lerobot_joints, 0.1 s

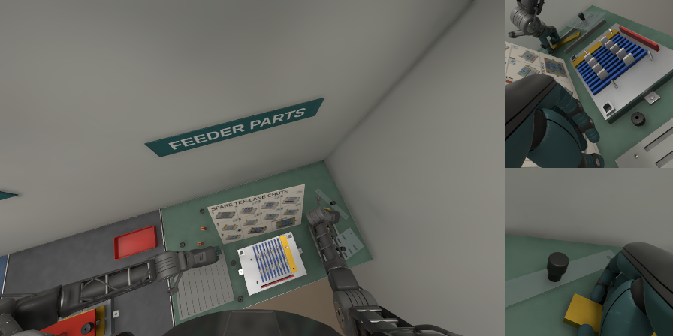R joints -9 7 -3 65 140 60 -48, 339 -408 -1, 24 -6 -97, -19 -98 1, 16, tips 17 24 107, 17 66 108, 6 44 74, -10 40 66. L joints -5 66 -71 117 27 -17 -14, 132 178 137, 0 0 -100, -21 98 0, 13, tips 15 -33 124, 21 -61 125, 4 -60 125, -13 -61 122. Torso joints 734. Base. Head 0 69. Camera 216 0 992, 36 0 -93, 0 -100 0
{"right_j1.pos": -8.5, "right_j2.pos": 6.6, "right_j3.pos": -2.7, "right_j4.pos": 64.7, "right_j5.pos": 139.9, "right_j6.pos": 60.2, "right_j7.pos": -48.4, "right_grip.pos": 16, "right_thumb_x.pos": 17.0, "right_thumb_y.pos": 24.1, "right_thumb_z.pos": 106.7, "right_index_x.pos": 17.3, "right_index_y.pos": 66.0, "right_index_z.pos": 108.1, "right_middle_x.pos": 6.1, "right_middle_y.pos": 43.8, "right_middle_z.pos": 74.1, "right_ring_x.pos": -10.2, "right_ring_y.pos": 40.0, "right_ring_z.pos": 65.9, "left_j1.pos": -4.7, "left_j2.pos": 65.7, "left_j3.pos": -71.1, "left_j4.pos": 117.1, "left_j5.pos": 26.5, "left_j6.pos": -16.5, "left_j7.pos": -14.5, "left_grip.pos": 13, "left_thumb_x.pos": 14.8, "left_thumb_y.pos": -32.9, "left_thumb_z.pos": 124.4, "left_index_x.pos": 21.2, "left_index_y.pos": -60.5, "left_index_z.pos": 125.0, "left_middle_x.pos": 3.7, "left_middle_y.pos": -60.4, "left_middle_z.pos": 125.0, "left_ring_x.pos": -12.6, "left_ring_y.pos": -61.1, "left_ring_z.pos": 121.7, "t1.pos": 734.3, "forward.pos": 0.0, "left.pos": 0.0, "turn_left.pos": 0.0, "pan.pos": 0.0, "tilt.pos": 68.8}

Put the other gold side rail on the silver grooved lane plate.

{"right_j1.pos": -8.7, "right_j2.pos": 6.6, "right_j3.pos": -2.7, "right_j4.pos": 64.3, "right_j5.pos": 139.9, "right_j6.pos": 59.2, "right_j7.pos": -47.8, "right_grip.pos": 0, "right_thumb_x.pos": 17.0, "right_thumb_y.pos": 28.7, "right_thumb_z.pos": 105.3, "right_index_x.pos": 18.3, "right_index_y.pos": 60.6, "right_index_z.pos": 105.7, "right_middle_x.pos": 6.1, "right_middle_y.pos": 43.8, "right_middle_z.pos": 71.6, "right_ring_x.pos": -10.2, "right_ring_y.pos": 40.0, "right_ring_z.pos": 63.5, "left_j1.pos": -4.7, "left_j2.pos": 65.8, "left_j3.pos": -71.1, "left_j4.pos": 117.2, "left_j5.pos": 26.5, "left_j6.pos": -16.5, "left_j7.pos": -14.4, "left_grip.pos": 13, "left_thumb_x.pos": 14.7, "left_thumb_y.pos": -32.9, "left_thumb_z.pos": 124.5, "left_index_x.pos": 21.2, "left_index_y.pos": -60.2, "left_index_z.pos": 124.4, "left_middle_x.pos": 3.7, "left_middle_y.pos": -60.5, "left_middle_z.pos": 125.1, "left_ring_x.pos": -12.6, "left_ring_y.pos": -61.3, "left_ring_z.pos": 121.7, "t1.pos": 733.9, "forward.pos": 0.0, "left.pos": -0.1, "turn_left.pos": 0.0, "pan.pos": 0.1, "tilt.pos": 68.6}
